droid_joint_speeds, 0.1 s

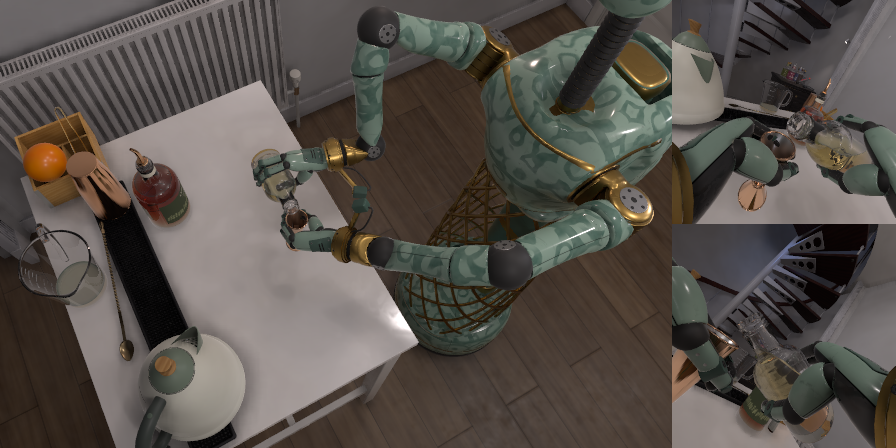R joints 121 20 24 116 11 85 -23, 530 -191 159, 75 -11 -65, 60 -27 75, 41, tips 13 14 104, 17 66 104, 3 68 105. L joints 103 3 46 72 132 -15 -111, 518 -125 142, -3 -92 -39, -100 0 6, 0, tips 12 -32 104, 18 -47 104, 4 -42 103. Torso joints 747. Camera 679 300 1084, -22 -36 -91, -88 48 2

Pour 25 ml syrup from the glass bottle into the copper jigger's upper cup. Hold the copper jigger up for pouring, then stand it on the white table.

[0.09, -0.09, -0.04, 0.09, 0.06, 0.10, -0.13, 0.68, 0.007, 0.029, -0.016, 0.003, -0.021, -0.017, 0.000, 0.000, 0.000, 0.00, 0.00, 0.00, -0.01, 0.00, 0.00, 0.00, 1.00, 0.000, 0.000, 0.000, 0.000, 0.000, 0.000, 0.000, 0.000, 0.000, 0.000]
